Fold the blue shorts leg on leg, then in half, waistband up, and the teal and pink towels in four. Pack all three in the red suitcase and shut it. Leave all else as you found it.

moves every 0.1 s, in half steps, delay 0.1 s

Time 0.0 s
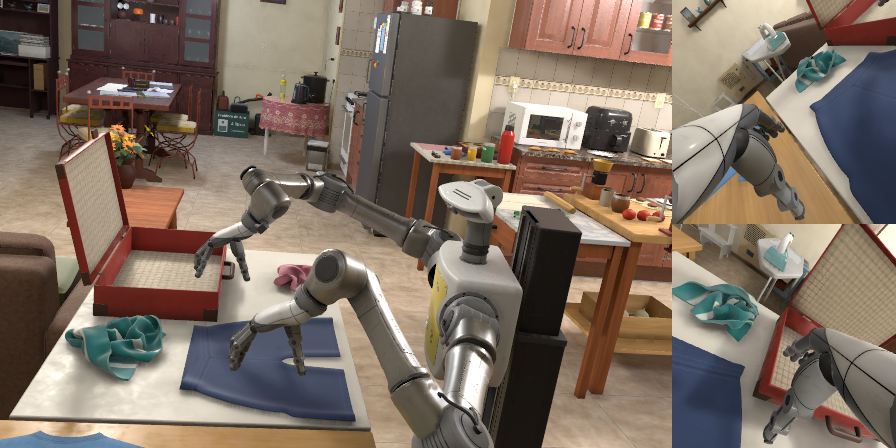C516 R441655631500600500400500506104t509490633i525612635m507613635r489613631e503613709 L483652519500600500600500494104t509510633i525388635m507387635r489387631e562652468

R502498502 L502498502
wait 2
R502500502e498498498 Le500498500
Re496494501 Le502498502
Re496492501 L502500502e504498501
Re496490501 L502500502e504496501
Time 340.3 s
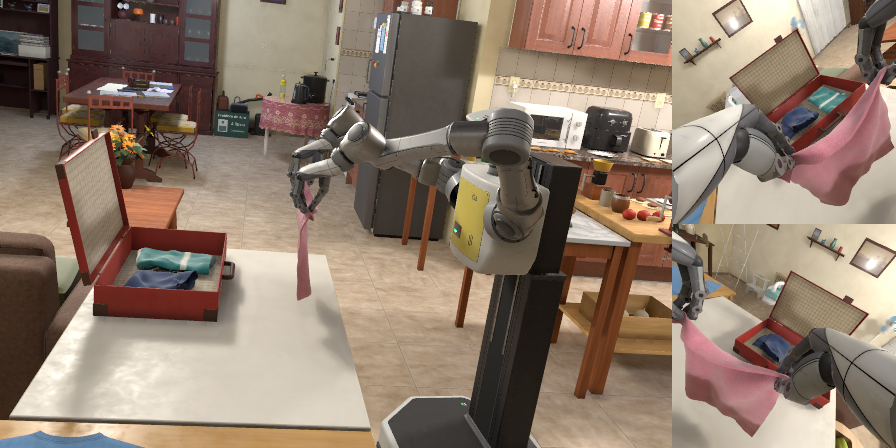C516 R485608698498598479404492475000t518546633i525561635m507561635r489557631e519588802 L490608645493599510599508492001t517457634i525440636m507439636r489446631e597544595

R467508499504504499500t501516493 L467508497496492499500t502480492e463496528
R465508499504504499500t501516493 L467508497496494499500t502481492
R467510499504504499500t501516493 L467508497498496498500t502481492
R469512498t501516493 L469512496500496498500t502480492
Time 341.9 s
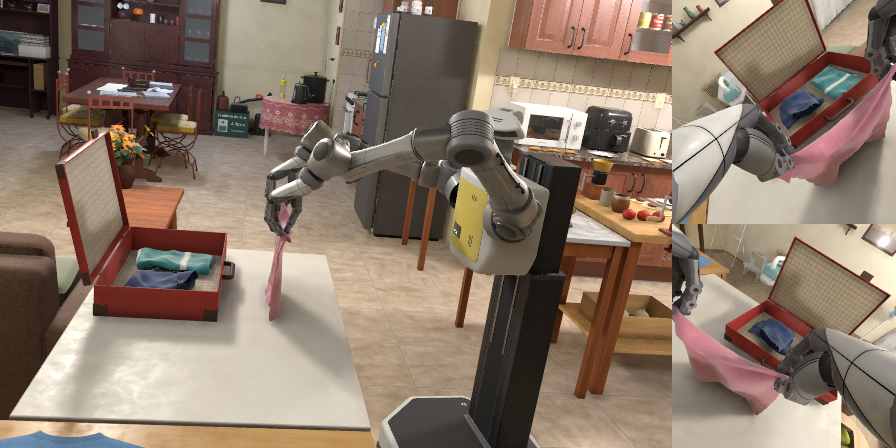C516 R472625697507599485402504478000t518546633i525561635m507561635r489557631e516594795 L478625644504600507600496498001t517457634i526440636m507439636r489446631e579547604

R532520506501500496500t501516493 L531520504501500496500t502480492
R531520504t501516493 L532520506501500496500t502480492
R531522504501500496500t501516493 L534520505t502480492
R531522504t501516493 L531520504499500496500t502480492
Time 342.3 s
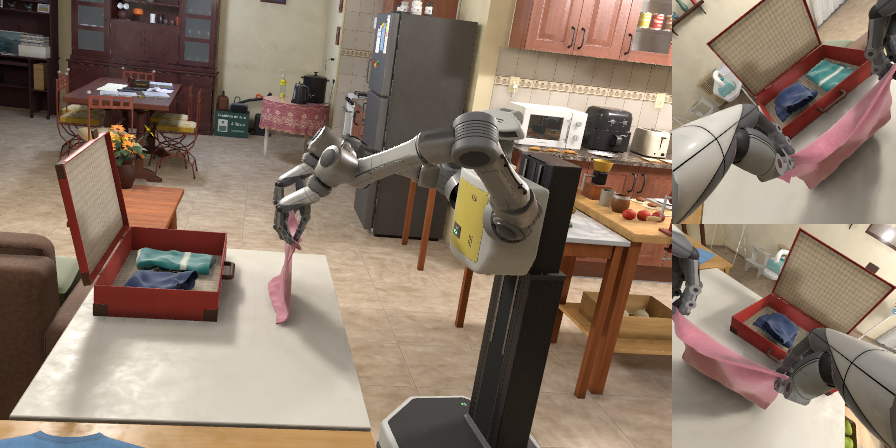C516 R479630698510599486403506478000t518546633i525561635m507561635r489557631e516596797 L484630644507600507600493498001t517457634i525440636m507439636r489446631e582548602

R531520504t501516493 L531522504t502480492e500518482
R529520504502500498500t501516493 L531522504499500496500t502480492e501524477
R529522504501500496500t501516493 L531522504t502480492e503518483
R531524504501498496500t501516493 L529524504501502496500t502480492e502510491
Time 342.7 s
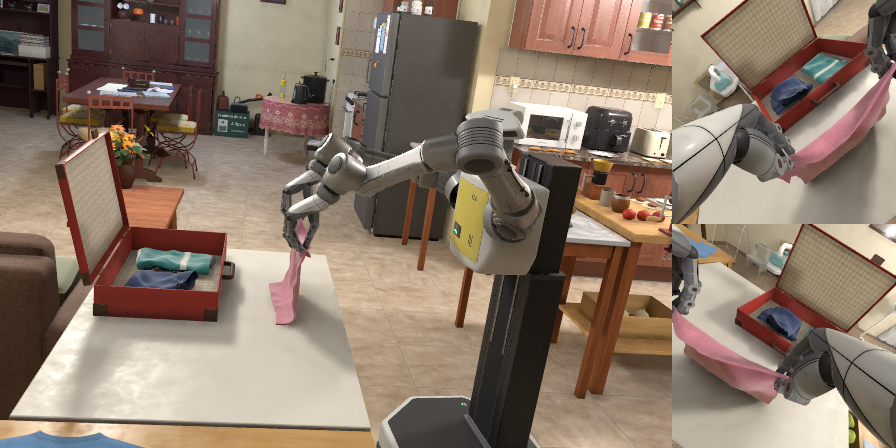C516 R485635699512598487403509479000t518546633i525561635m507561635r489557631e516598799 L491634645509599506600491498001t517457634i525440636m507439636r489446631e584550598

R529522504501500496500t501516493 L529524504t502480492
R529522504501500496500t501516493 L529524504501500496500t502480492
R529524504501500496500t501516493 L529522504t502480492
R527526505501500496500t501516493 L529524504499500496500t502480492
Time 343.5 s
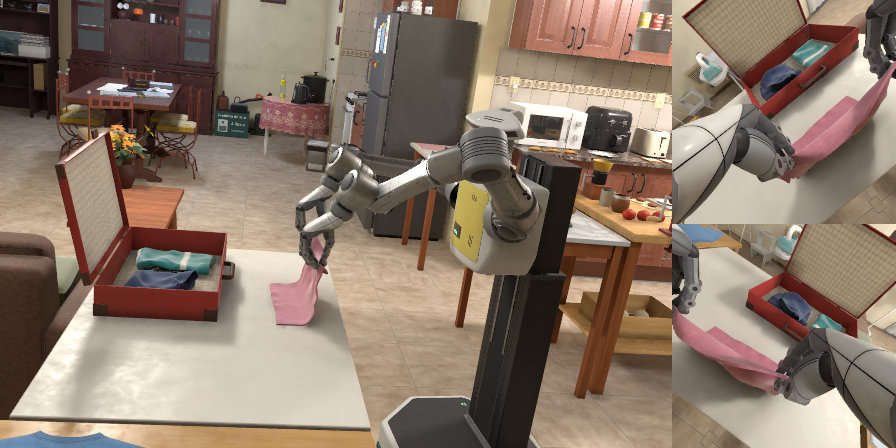C516 R497646700517598488403515478000t518546633i525561635m507561635r489557631e516605801 L502646646515599506599485498001t517457634i525440636m507439636r489446631e586554593

R527524503499500496500t501516493 L527526505499500496500t502480492
R527526503501500494500t501516493 L527526503499500496500t502480492
R525526503t501516493 L527526505501500494500t502480492e495524487
R525524503501500496500t501516493 L523524503t502480492e495526487
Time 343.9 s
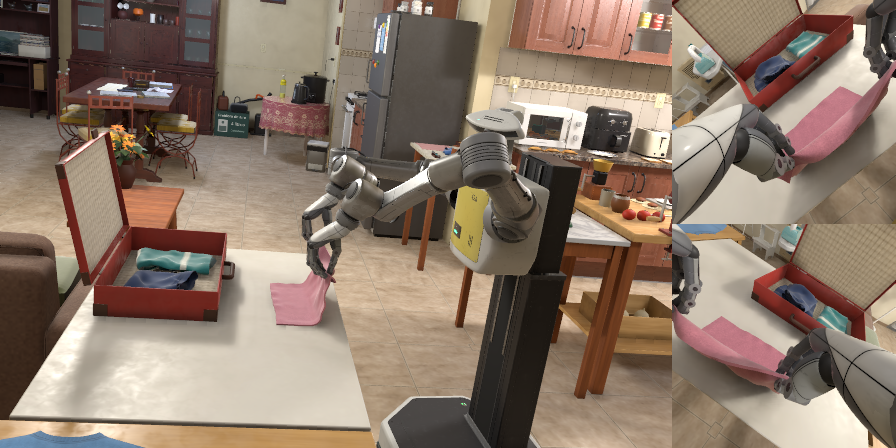C516 R503652700521597489404518479000t518546633i525561635m507561635r489557631e517608801 L508652647518598506598482498001t517457634i525440636m507439636r489446631e586557591

R521522504t501516493 L521522502499500496500t502480492e494518493
R517516503501500496500t501516493 L517516503t502480492
R513510503t501516493 L511510504500500498500t502480492
R507506503t501516493 L509506502t502480492
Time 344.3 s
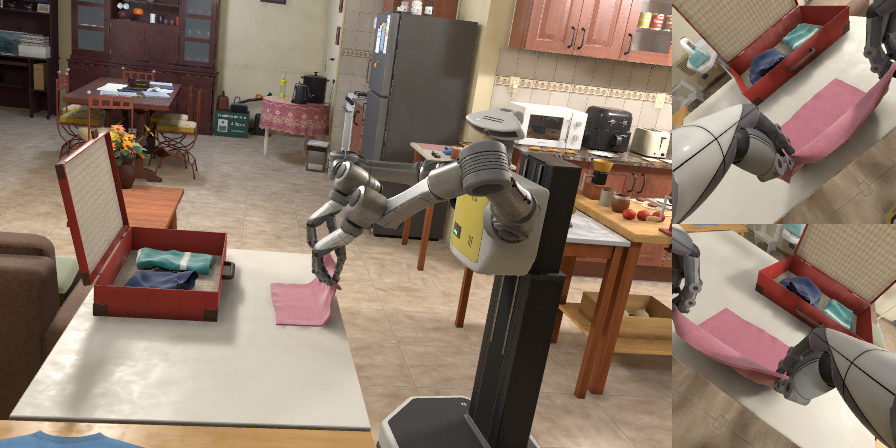C516 R506656701523597489404520479000t518546633i525561635m507561635r489557631e517611801 L511656647520598506598480498001t517457634i525440636m507439636r489446631e586561589

Rt501516493 Lt502480492
Rt501516493 Lt502480492
Rt501516493 Lt502480492
R502498502t501516493 Lt502480492
Rt501516493 Lt502480492
Rt501516493 Lt502480492
R494498501t501516493 L496500501500500498500t502480492
R484500499500500498500t501516493 L490500500t502480492
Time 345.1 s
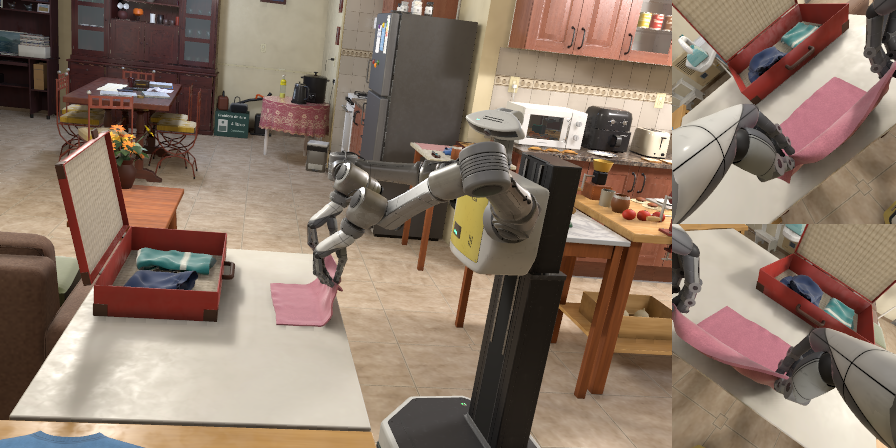C516 R507657701524597490405521479000t518546633i525561635m507561635r489557631e517612801 L512657647521598506598479498001t517457634i525440636m507439636r489446631e586561589

R473504497501500494500t501516493 L479502498501500494500t502480492
R462506495500500492500t501516493 L471506498500500492500t502480492
R458508494501500494500t501516493e498498488 L467508499498500492500t502480492
R456510495501500494500t501516493 L467510497499500494500t502480492
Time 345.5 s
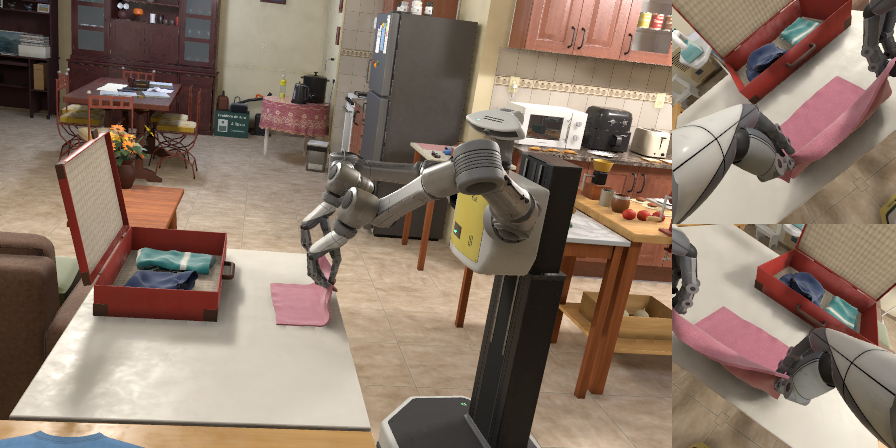C516 R501658700527596490406525479000t518546633i525561635m507561635r489557631e517612800 L508658646525597507597475498001t517457634i525440635m507439636r489446631e582561592

R458512496501500494500t501516493 L468512494499500494500t502480492
R460516496503500493500t501516493 L468514494498500492500t502480492
R460516496501500494500t501516493 L467514497499500494500t502480492
R460518496501500494500t501516493 L467520499499500494500t502480492
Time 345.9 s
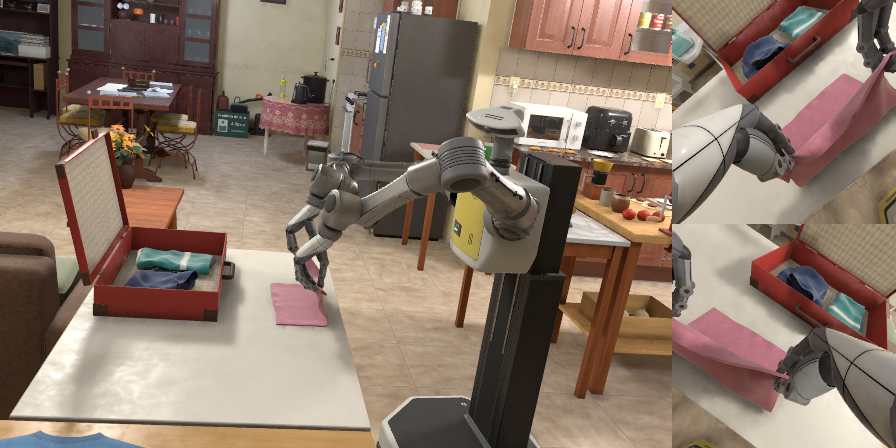C516 R492661699533594492407531479000t518546633i525561635m507561635r489557631e516612797 L501661645531595506595469498001t517457634i525440635m507439636r489446631e575561596

R463522497501500494500t501516493 L469522498499500494500t502480492
R463524497501500496500t501516493 L469524498501500494500t502480492
R467528497501502496500t501516493 L471526498501500494500t502480492
R471532498501502494500t501516493 L475530497499500494500t502480492
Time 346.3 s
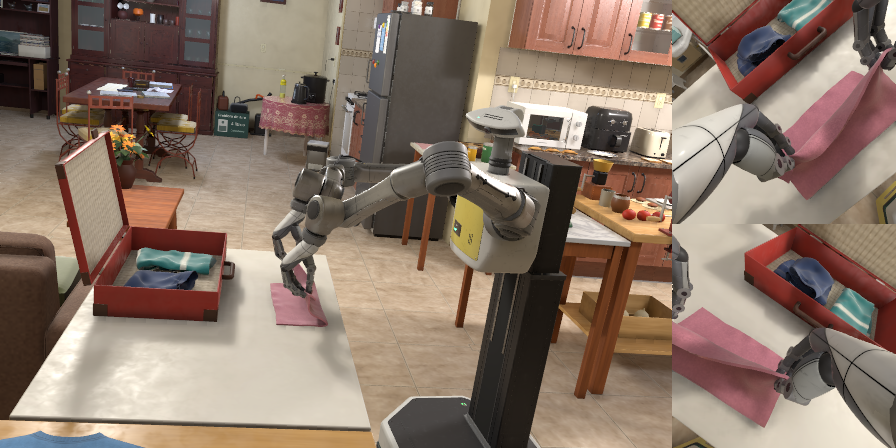C516 R483666698538592493409536479000t518546633i525561635m507561635r489557631e515614793 L494666645536593506593464498001t517457634i525440635m507439636r489446631e567566600

R473536497501500494500t501516493 L479534498499500494500t502480492
R475536499501500496500t501516493 L481536498499500494500t502480492e468536525
R481534498501500496500t501516493e498514478 L484534499499500494500t502480492e470534524
R487530498501500496500t501516493 L487530498t502480492e475532517
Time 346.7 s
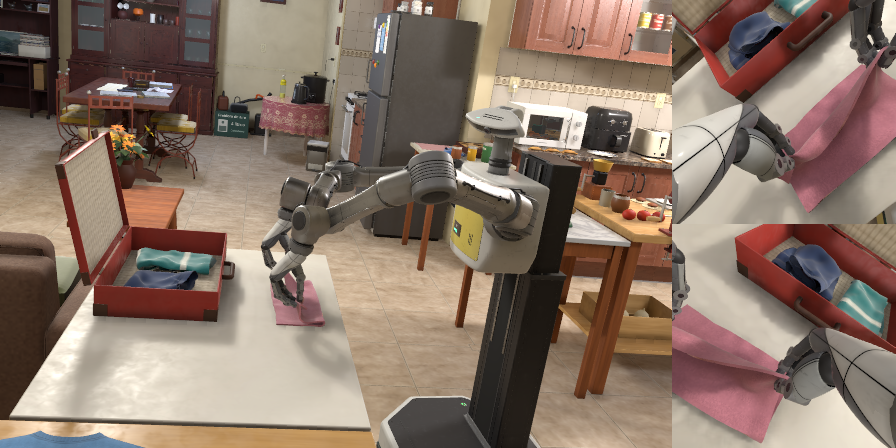C516 R477673697543590494411541480000t518546633i525561635m507561635r489557631e515618789 L489673644541591506591459498001t517457634i525441635m507439636r489446631e561572604

R490520500502500498500t501516493 L492522500500500498500t502480492
R496520501t501516493 L498518500500500498500t502480492
R498510500500500498500t501516493 L500512500t502480492
Rt501516493 Lt502480492
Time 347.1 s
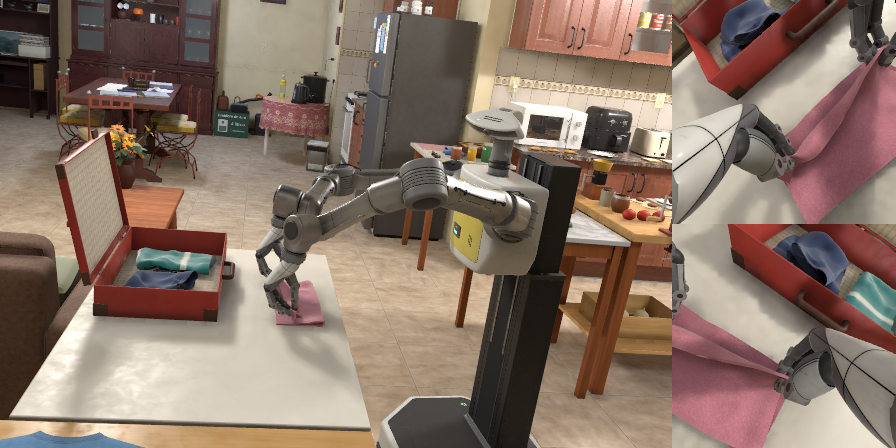C516 R474679697545589495412543480000t518546633i525561635m507561635r489557631e515620786 L486679644544590506590456498001t517457634i525441635m507439636r489446631e558577607

Rt501516493 Lt502480492
R502498502t501516493 Lt502480492
Rt501516493 Lt502480492
Rt501516493 Lt502480492
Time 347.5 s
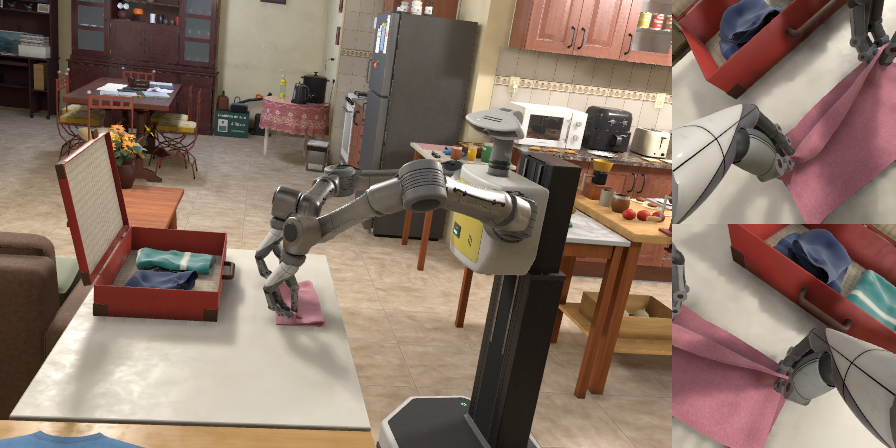C516 R474680696546589494413544480000t518546633i525561635m507560635r489557631e515621786 L486680643544590506590456498001t517457634i525441635m507439636r489446631e557578607

Rt501516493 Lt502480492
R500498500t501514494i499491497 L500498502t502482493i498510496m499507497r500499500
R498496500t500505498i499495499m499498499r500503500 L498496500t501490497i498506498m499504499r500497500
R496496501t499495501i500501500m500502500r500507500 L496496501t499502500i499498500m500499500r500491500
R496496501t499494502i500501501m500501501r500505500 L496496501t499503500m500500499r500493500
R496496501t498491501i500505500m500505501r500506500 L496498501t499505500i500496500m500498499r500493500
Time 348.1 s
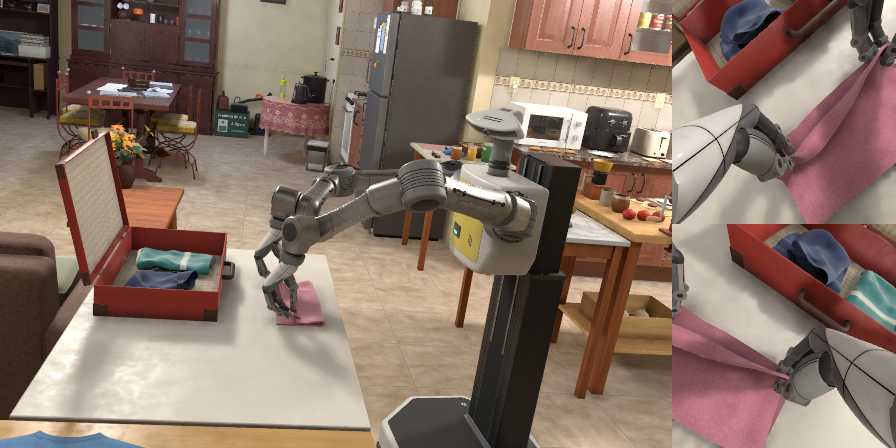C516 R474680696546589494413544480000t518544633i525561635m506560634r489560631e515621785 L485680643544590506590457498003t517458634i525440636m506439636r489443631e557578607

R496496501t499494501i500503501m500502501r500502500 L496498501t499505500i500496500m500498500
R498496500t499496500i500503500m500503500r500503500 L494496501m500497500r500497500
R498496500i500502500m500502500 L494496501i500498500r500498500
R496496501t500497500i500503500m500503500r500503500 L496496501t500502500i500497500m500496500r500497500
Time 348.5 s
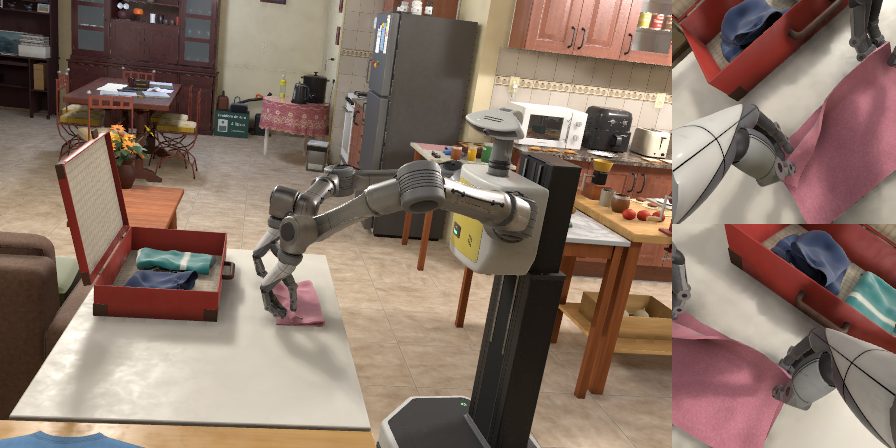C516 R473679696546589494413544480012t516536634i525565636m507564636r489565631e515620784 L484679643544590506590456498012t516464634i524435635m506436635r489436631e557578608

R496496501t499495500i500506500m500506500r500506500 L496496501t499505500i500494500m500494500r500494500
Rt499495500 Lt499506500m500494500r500494500
Rm500504500
hold
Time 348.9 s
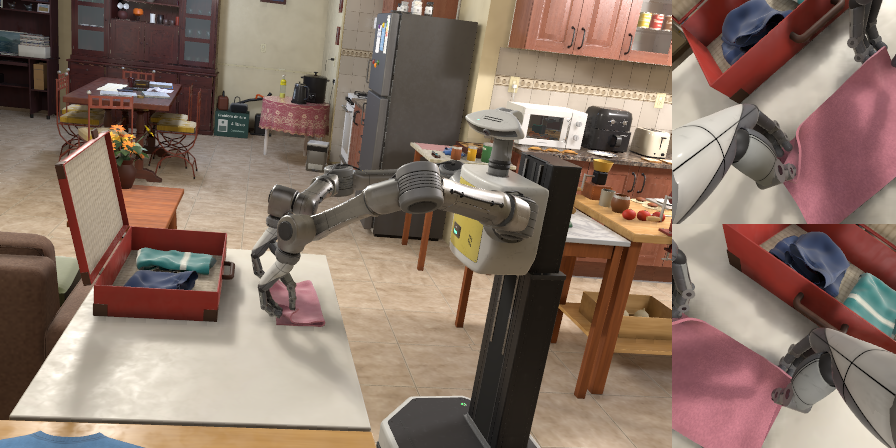C516 R471679696546589494413544480022t515532634i525570635m507570635r489570631e514620784 L483679643544590506590456498022t515468634i525430635m506430635r489430631e556579608

hold
hold
R500498502i500499500m500499500 L500498500
R494494501498500502500t500498500i500502500m500502500r500502500 L492496500t500502500i500498500m500498500r500498500
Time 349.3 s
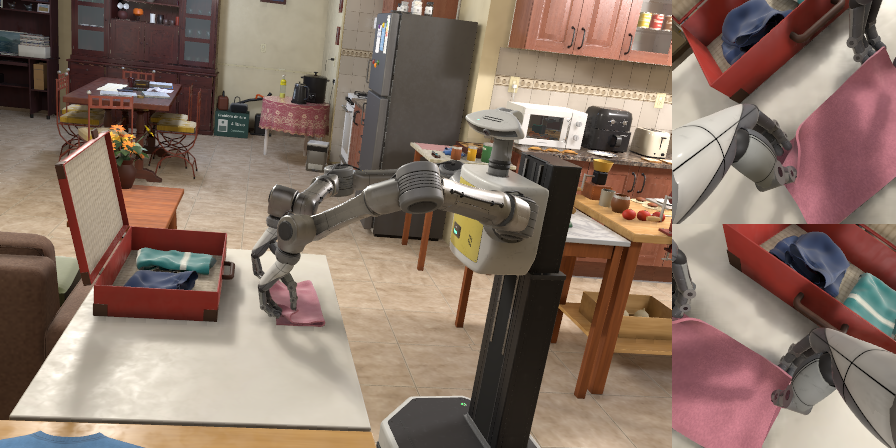C516 R471679696546589494413544480025t515530634i525571636m507571635r489572631e514620784 L483679643544590506590456498025t515470634i525429635m506429635r489428631e556579608

R485490499499500504500t500499500i500501500m500501500r500501500 L482492500501500504500
R478482500498500509500t499496500i500504500m500504500r500504500 L473484497500500508500t499504500i500495500m500495500r500495500
R476474503498500513500t500499500i500501500m500501500r500501500 L470476494498500513500t500501500i500498500m500498500r500499500
R485464507499500516500t499496500i500504500m500504500r500504500 L480466490499500516500t499504500i500496500m500496500r500496500e504486499
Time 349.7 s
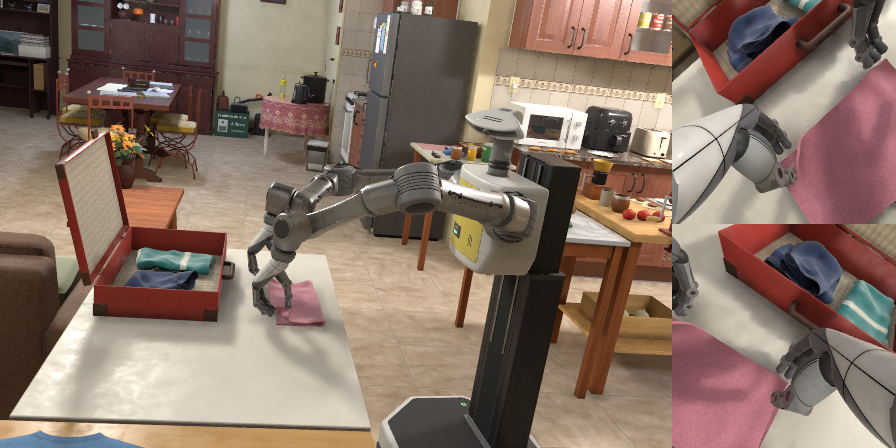C516 R467676696542591493411540479030t515528634i525574636m507574635r489574631e514619783 L478677642540591506592460498031t515473634i525426635m506425635r489425631e555580609

R496458509500498518500t500499500i500501500m500501500r500501500 L491458486500502518500t500502500i500499500m500499500r500499500
R501454516502494520500t499496500i500504500m500504500r500504500 L499454486498504519500t499505500i500496500m500496500r500495500
R504458520502492520500t500499500i500501500m500501500r500501500 L502454487498506519500t500501500i500499500m500499500r500499500
R504464520502494518500t499496500i500504500m500503500r500504500 L504460489497506517500t499504500i500496500m500496500r500496500
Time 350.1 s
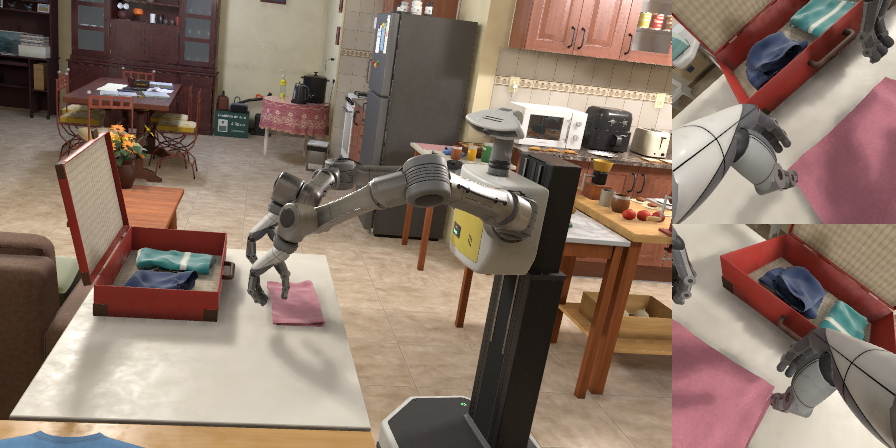C516 R465668699529596495407527477036t514525634i525577636m507577636r489577631e514615788 L475669639528596504596472496038t514476634i525422636m507422635r489421631e559574606

R504470518503494514500t499496500i500504500m500503500r500504500 L504466489499506515500
R505476513502494510500i500503500m500503500r500503500 L503474493500504510500r500498500
R504482509502496508500 L503482495499502506500
R503490505 L502490500
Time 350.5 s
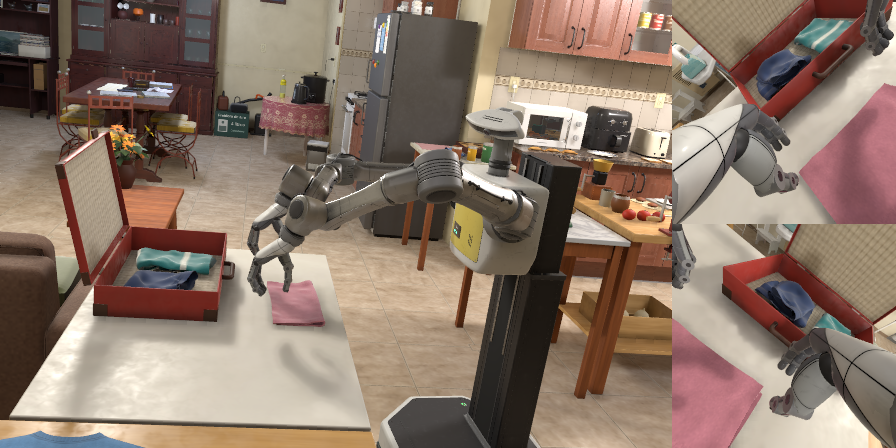C516 R465662702519598498405518473043t514521634i525580636m507580636r489581631e515612793 L474662637519598502598482493044t514479634i525419636m507419635r489419631e565570602

L502496502
hold
hold
R503496516 L504498511500508502500e493500507
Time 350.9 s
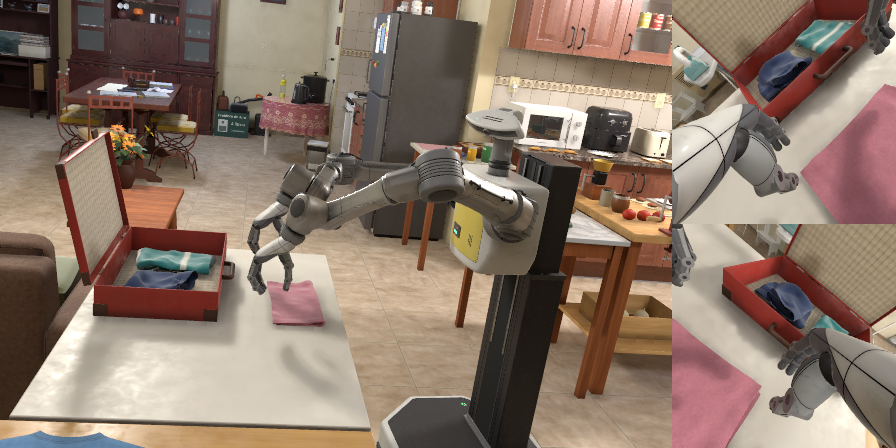C516 R465662702518598498405517473043t514521634i525580636m507580636r489581631e515612794 L474662637518598502598482493044t514479634i525419636m507419635r489419631e565570601

R504492532502502502500 L507498525501516504500t500499500i500501500m500501500
R508488547503502504500e507486535 L508496541499524506500
R509486555503502505500 L510496549499530506500r500501500
R508484560503502505500 L510498551501534506500
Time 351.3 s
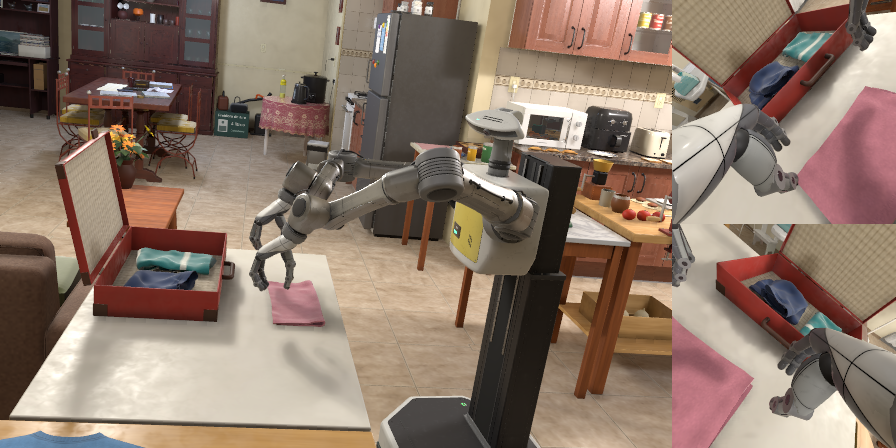C516 R466660709516599499405516474043t514521634i525580636m507580636r489581631e516610799 L475662643515599500597485479043t514479634i525420636m507420635r489419631e565569602

R508484560503502505500 L510498551501534506500
R510484559503502504500 L510500551501532504500
R512484557501502504500 L511498553501532504500r500501500e484510511
R511484555501504506500 L511498553501534506500t500499500i500501500m500501500e484510511
